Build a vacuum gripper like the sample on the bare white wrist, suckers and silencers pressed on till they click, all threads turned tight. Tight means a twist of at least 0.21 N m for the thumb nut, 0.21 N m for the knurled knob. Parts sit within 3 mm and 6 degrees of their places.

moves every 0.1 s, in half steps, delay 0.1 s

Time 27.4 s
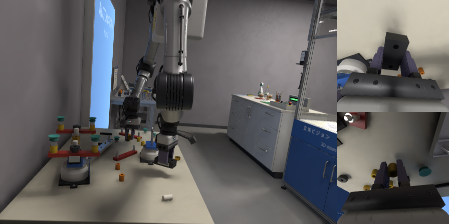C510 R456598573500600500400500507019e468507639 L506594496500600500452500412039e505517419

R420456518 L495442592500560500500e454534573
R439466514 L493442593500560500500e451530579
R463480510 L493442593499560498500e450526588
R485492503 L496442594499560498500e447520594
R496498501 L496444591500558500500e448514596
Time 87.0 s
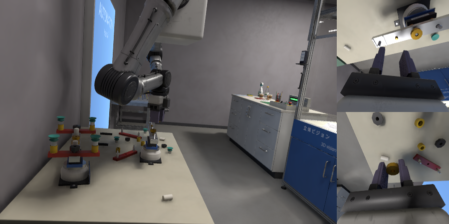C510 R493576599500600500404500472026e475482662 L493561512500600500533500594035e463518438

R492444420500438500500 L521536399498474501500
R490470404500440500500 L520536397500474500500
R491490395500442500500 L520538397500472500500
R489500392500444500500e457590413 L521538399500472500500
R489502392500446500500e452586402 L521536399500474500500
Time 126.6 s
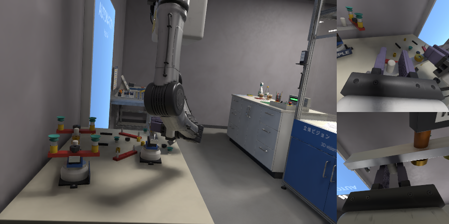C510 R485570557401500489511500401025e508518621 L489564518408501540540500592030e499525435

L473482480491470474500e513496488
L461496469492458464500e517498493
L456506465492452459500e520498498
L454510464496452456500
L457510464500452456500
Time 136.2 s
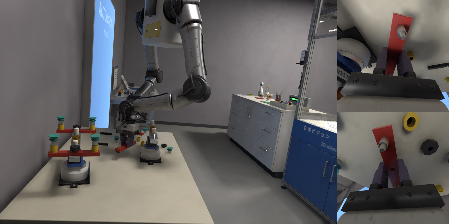C510 R457601615500600500462500407025e479520685 L460595536500600500405500532026e533522512

R552436433500474500500e518510468 L507402490500434500500e536500533
R552436433500474500500e516510462 L514412482500432500500e536498533
R552436433500472500500e517510458 L523428473499432498500e538496533
R552438433500472500500 L531442462499432498500e540492532
R552438433500474500500 L538458452500432500500e546488531
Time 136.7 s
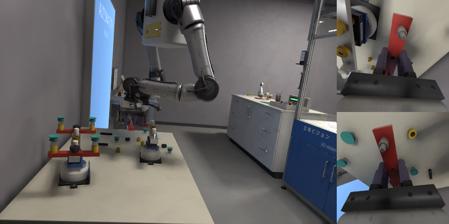C510 R471584597499600500487500401025e484522676 L463570533500600500404500471026e544521519

R551440436499476498500 L546472443500432500500e550484530
R541450447499480498500 L553486435500434500500e552482529
R530462460500484500500 L555494430500434500500e548482530
R520476476500490500500 L557496430500432500500e543482534
R511486487500494500500 L559496429498432499500e535484536
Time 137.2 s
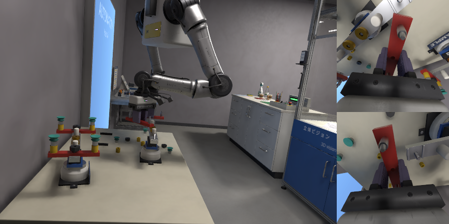C510 R483569581500600500509500400025e489524663 L477563514500600500446500416026e559516530

R505494495 L559498429498434499500e525490537
R501496498 L556504432500436500500
L545510444500446500500
L534514457500458500500
L520516476500474500500
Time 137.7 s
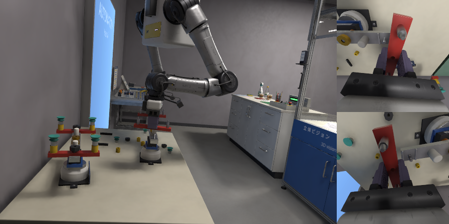C510 R484567580500600500511500401025e489524662 L492564497500600500501500400026e563515538

L509512489498488501500
R500500500 L503508495498494501500
L499504498
hold
hold
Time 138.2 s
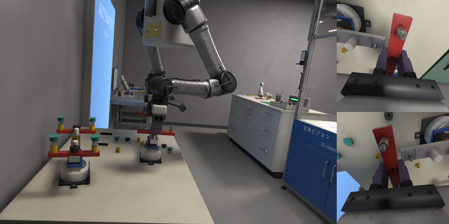C510 R484567580500600500511500401025e489524662 L494567495500600500511500401026e562515539

L500500500
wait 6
R501500481 L498500515
R502502464 L495502533
R505500457 L494502539
R506500461 L496502538502500499500
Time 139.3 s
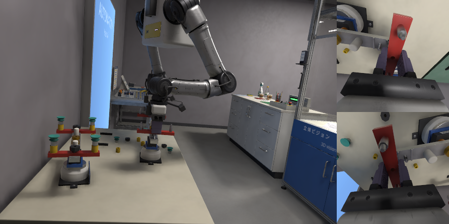C510 R484568576500600500510500401025e489525658 L493567498500600499511500401026e563515541

R503500472 L497502528
R501500483 L499500517
R502500491 L498500509
L499500504
R499506498 L499506502
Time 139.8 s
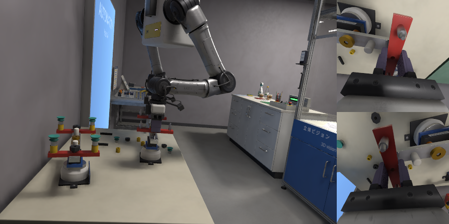C510 R485568570500600500511500401025e489525651 L493568505500600500511500401026e563514546

R500512500 L500510500
R500514500 L500514500
R500512500 L500512500
L500508500
R500502500
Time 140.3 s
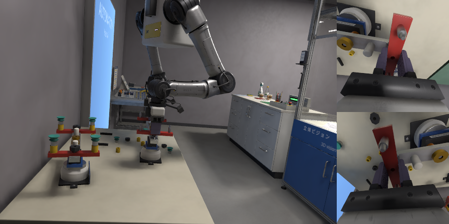C510 R485571570500600500511500401025e488525651 L492571505500600500511500401026e562515546

hold
hold
R500510500 L500510500
R500520500 L499520498
R501522502 L499522498
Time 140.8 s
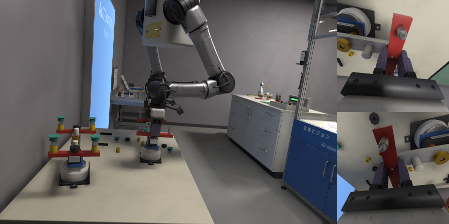C510 R485573570500600500511500401025e488525651 L492573505500600500511500401026e562515546

R500516500500500500511 L500516500500500500511
R500508500 L502508499
hold
R500502500
L502508499500500500500
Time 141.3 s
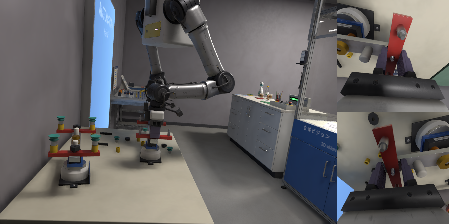C510 R485576570500600500511500401036e488526651 L492575505500600500511500401033e562515546

hold
R500494500 L500496500
R500476500 L500478500e502498506
R500454500 L500458500500502500511e505496505
R497440503 L500454508500504500500
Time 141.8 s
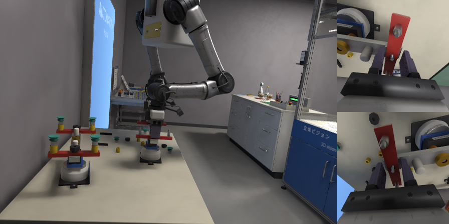C510 R485572570500600500511500401036e488526651 L492573505500600500511500401041e562515546

R490438509 L503458520499506498500
R464466533500502500500e495500526 L507468554501516496500
R437498555500504500500 L508476587500526494500
R424520569502504499500 L509482606500530494500
R419530568500504500500 L512484609500532494500
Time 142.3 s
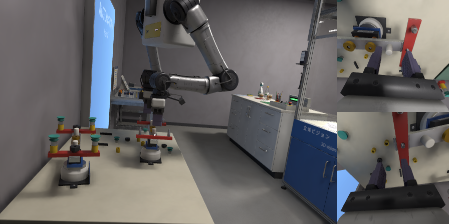C510 R476564578500600500509500400036e487525657 L494563519504600500496500400048e567512550

R419536568500504500500 L513484606498532494500
R420538570e460494563 L512486609498530494500
R421542568501504502500 L510486609500530494500
R426550562 L511486607500532494500
R435562556500504500500 L511486607498532494500e511478539
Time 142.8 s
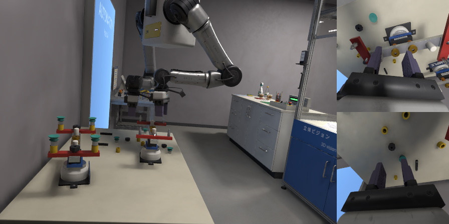C510 R454574597500600500505500400036e475525674 L497559549509600497466500406048e573505559

R446568544 L512488609498532494500
R470558527500502500500 L512490609498532494500
R488542510 L513498604496534495500
R499522502 L513518598496536493500
L509544591496540493500
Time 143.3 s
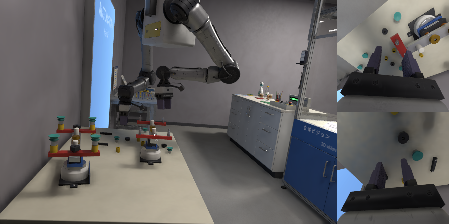C510 R445589605500600500503500400036e467523681 L501557578512599490438500421048e575500568

L504572565496540495500
L504594538496536495500
L502606516495532497500
L499610504497528497500
L501610496497526497500
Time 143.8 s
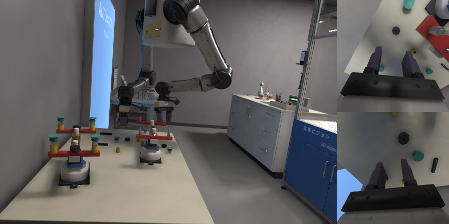C510 R445589605500600500503500400036e467523681 L502580591512597481415500447048e567507567

L500604492498524499500
L504586484498520499500
L509560474498514499500
R500500500 L516532460500508500500
L520510453
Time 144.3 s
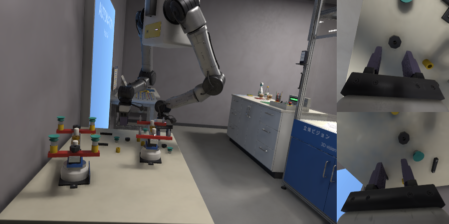C510 R444589605500600500503500400036e467523681 L503603587510596476407500463048e557515561

L514500463500500500500
L507498481
L503498495
hold
L500500500
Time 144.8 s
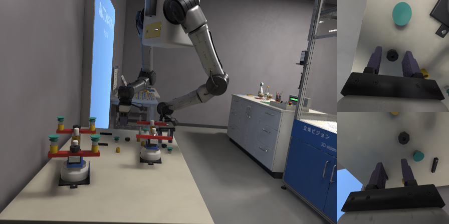C510 R445589605500600500503500400036e467523681 L506603580509597476407500464048e561515555

hold
L498502501500502500500
L498510501500506500500
L496520501500510500500
L496524501500510500500
L496524501
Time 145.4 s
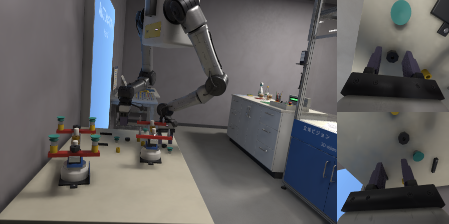C510 R445589605500600500503500400036e467523681 L506606580509597475405500468048e559516555

L500516500
L500508500
hold
hold
L500500500500500500460
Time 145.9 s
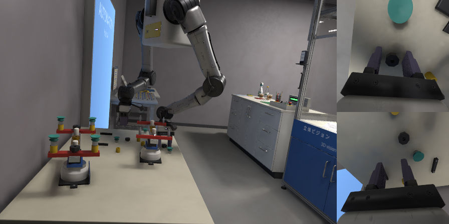C510 R445589605500600500503500400036e467523681 L505609580508597475405500470048e557517555

L500500500500500500460
L500500500500500500460
hold
hold
L500500500500500500460
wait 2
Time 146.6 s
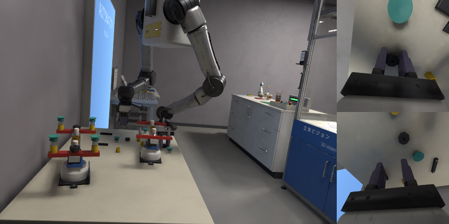C510 R445589605500600500503500400036e467523681 L505609580508597475405500470027e557517555

R502502499500500500511 L500496500
R506514492 L500478500
R516528483 L501458502
R527546472e519510464 L495456518
R532558466e522512454 L486466537
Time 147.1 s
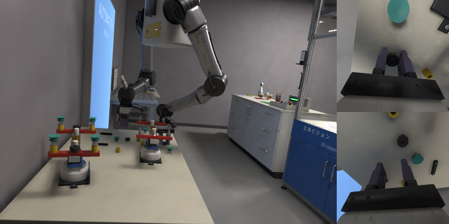C510 R446592603500600500503500400036e468524679 L505604580508597475405500470027e559516555

R527550472 L482480547
R519534480 L485484542
R513520488 L489458528
R507510494 L496424514
L499404504
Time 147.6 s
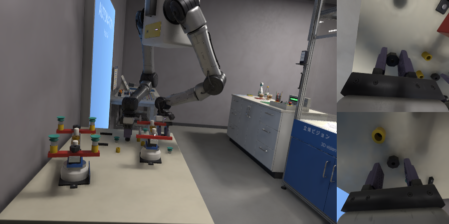C510 R452604596500600500503500400047e471526669 L501593590508597475405500470027e561513562

L499394496
R500500500 L497394482
L497400466
L493418438
L490440413
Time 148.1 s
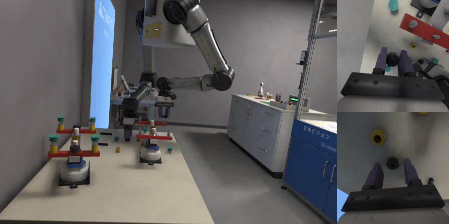C510 R453604596500600500503500400047e471526669 L501568587508597476405500470027e568508561

L488466397
L488486389
L487498387
L485502388
L486504390
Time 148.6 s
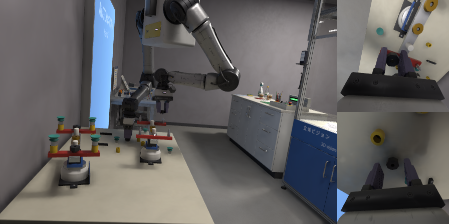C510 R453604596500600500503500400047e471526669 L498559560508597476405500470027e571508545

L488504389
L488502389
L487502387
L486506390e494490433
L487510394e493488440
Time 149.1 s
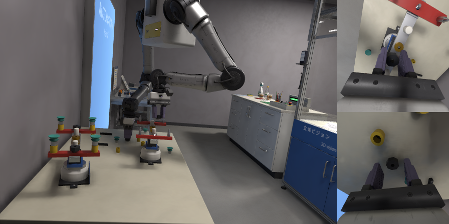C510 R453604596500600500503500400047e471526669 L494560530508597475405500470027e570507524

L490516411e492490450
L494518433
L496518462
L498514484
L501510496
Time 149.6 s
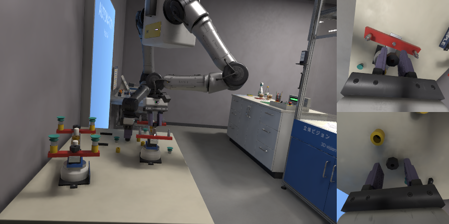C510 R453604596500600500503500400047e471526669 L491565509508597475405500470027e568505512

L502506499
L500502500
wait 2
L500500500
R500502500
R500508500500494500500
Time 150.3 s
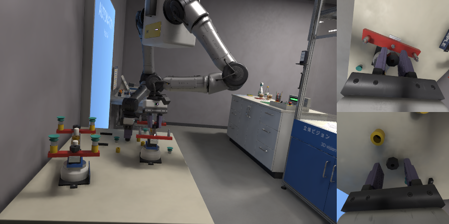C510 R453604596500600500503500400047e471526669 L491566508508597475405500470027e567505512

R498514501500486500500
R496520501500486500500
R497522503500492500500
R501518502500496500500
R502510499500498500460
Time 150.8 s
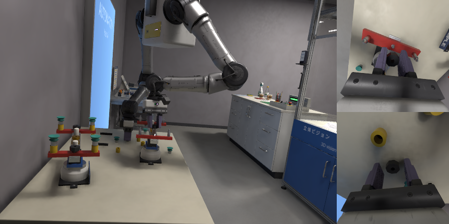C510 R452609597500600500512500401047e468527668 L491566508508597475405500470027e567505512

R499504498500500500460
R500500500500500500460
R500500500500500500460
R500500500500500500466
hold
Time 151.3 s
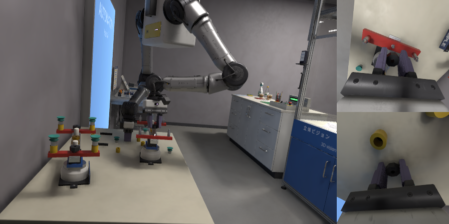C510 R453610597500600500513500401027e468527668 L491566508508597475405500470027e567505512

R500496500
R500480500500498500500
R500458500500494500500
R500430500500486500500
R504408499500478500500e494492531
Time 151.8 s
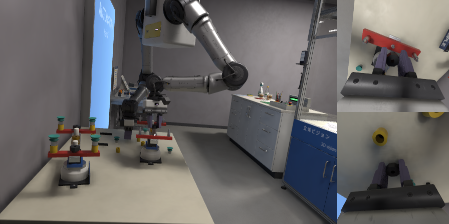C510 R452605596500600500515500401027e468527670 L491566508508597475405500470027e567505512

R516402489500470500500e495496518
R532406474502464499500e494500500
R547420460502462499500e496506478
R559432450500460500500e504510463
R567444444500460500500
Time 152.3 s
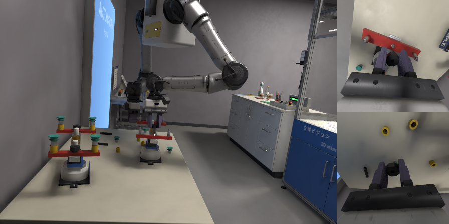C510 R459581592500600500542500409027e466526672 L491566508508597475405500470027e567505512

R573454440500462500500
R574460438500464500500
R573462440499466498500
R559470452499472498500
R544478465502480499500e517500458
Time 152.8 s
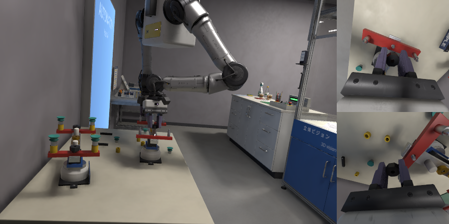C510 R478568576500600500571500430027e469529657 L491566508508597475405500470027e567505512

R527486478502488499500e515500473
R517492487499492498500
R507496494
R503498497500498500500
hold
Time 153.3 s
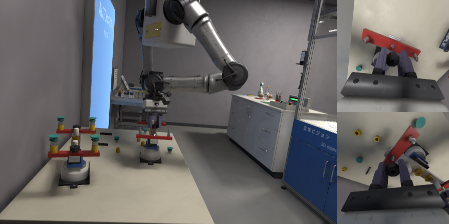C510 R485564570500600500579500438027e472529650 L491566508508597475405500470027e567505512

hold
hold
hold
R501512502 L503504489
R499526502 L506506478
R498528501 L509506479
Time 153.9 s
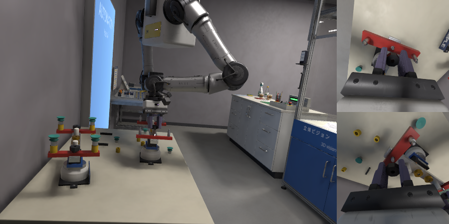C510 R485567570500600500579500439027e471529650 L492567506508597475405500470027e568504511

R499522498 L506504486
R500518500 L502502491
R500514500 L501502496
R500508500 L499508498
L500512500
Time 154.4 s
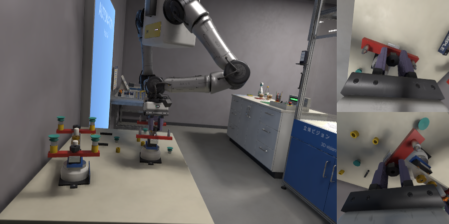C510 R485571570500600500579500439027e471529650 L493568503508597475405500470027e568503510

L500514500
L500514500
R500500500 L500508500
hold
hold
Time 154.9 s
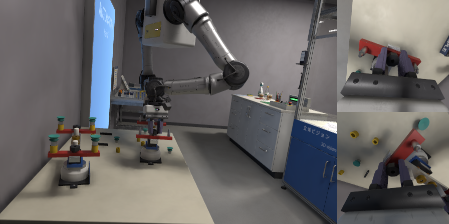C510 R485571570500600500579500439027e471529650 L493571503508597475405500470027e568504510

L500502500
L500506500500502500512
hold
L500500500500500500500
hold
hold
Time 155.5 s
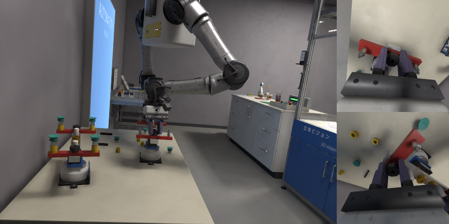C510 R485571570500600500579500439027e471529650 L493571503508597475405500470029e568504510

hold
L500500500502500499500
R500504500 L500498500509500502500
R500508500500508500500 L499498502516500506500
R500506500500544500500 L498500507525500508500
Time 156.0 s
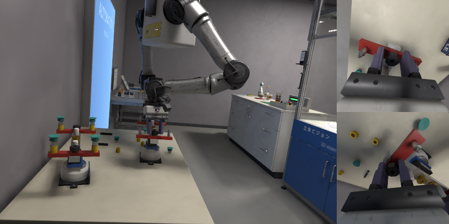C510 R485572570500600500579500438027e471529650 L493571503507598480405500470039e568504510

R500504500500584500500e573486509 L498502509529500508500e509486489
R500504500500604500500 L499502504523500508500
R500504500500608500500 L499504502516492506497
R500504500500608500500 L498502501507456504500
R500504500500608500500e587468492 L500500500502418501500
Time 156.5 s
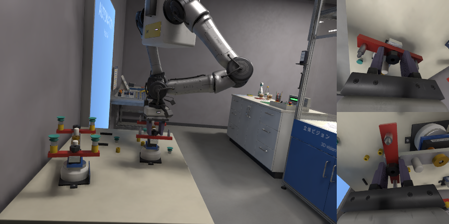C510 R485572570500600500509500400027e488525651 L492572505500600499407500464039e570501507

R500504500500608500500 L501500502500400500500
R500504500500608500500e557472488 L500500500498398501500e485544610
R500504500500606500500e526488495 L500500500500398500500
R500504500500606500500e504498501 L500502500500396500500
R500504500500608500500e497502503 L499500498498398499500
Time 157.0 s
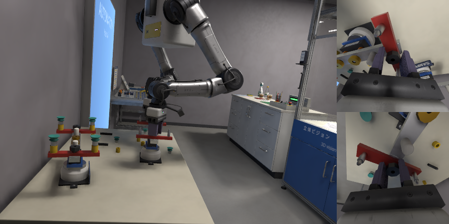C510 R485572570500600500421500439027e505519649 L492572505500600501475500403036e568511533

R501504502500608500500e499500502 L500500500499398498500
R501504502500608500500e502498501 L500500500500396500500
R501504502500608500500e504498499 L500500500498398501500
R501504502500608500500e494502502 L499500502499398498500
R501504502500608500500e492504502 L498500501499398498500
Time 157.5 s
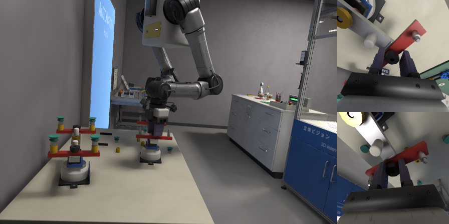C510 R485572570500600500410500544027e504519649 L492572505500600500573500432036e548519565

R501504502500606500500e500500500 L500500500499398498500e443508547
R501504502500608500500e504498499 L500500500500398500500e485502513
R501504502500608500500e496502501 L501500498498398501500e500500500
R501504502500606500500e496502501 L500500500498396501500e499500502
R501504502500608500500e500500500 L498500501500396500500e498500501
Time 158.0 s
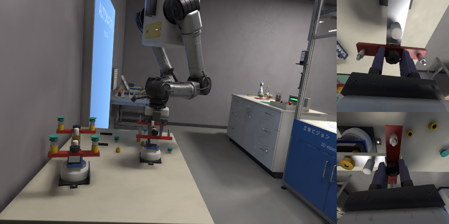C510 R485572570500600500479500598027e504519649 L492572505500600500599500513036e541520571

R500504500500608500500e504498499 L500500500500398500500e496500501
R500504500500608500500e498500501 L500500500500396500500e500500500
R500504500500608500500e494504502 L500500500500396500500e503500497
R500504500500608500500e498502501 L500500500500398500500e503500497
R500504500500606500500e504498499 L500500500500398500500e499500502
